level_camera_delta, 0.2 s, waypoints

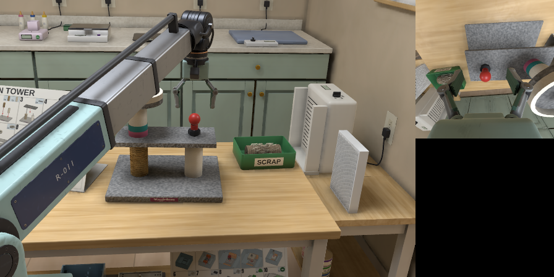R -23 415 1203, 0 100 0, -100 0 -3, 86. Base. Camera 1405, 1 39 92, 100 -3 0

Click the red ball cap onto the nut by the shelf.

R503460408500501500500 B500501500
